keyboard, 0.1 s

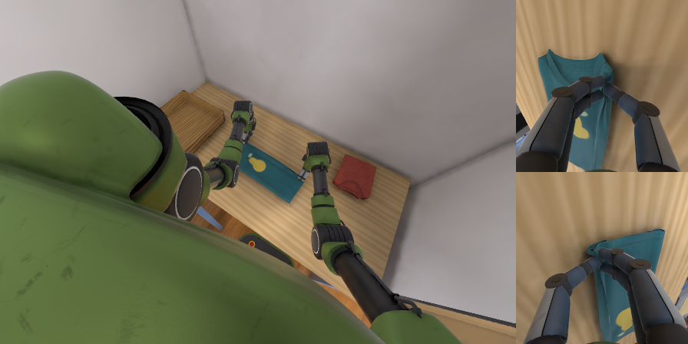R 227 821 381, -22 93 -29, -57 -36 -74, 0, tips 0 -10 145, 12 3 146, -12 3 147. L -77 821 612, -22 93 -29, 56 37 74, 0, tips 0 11 145, 12 -4 147, -12 -4 146. Base. Camera 857, 0 89 45, 100 0 0

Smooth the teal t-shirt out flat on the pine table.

R> f1 w1 L> f1 w1
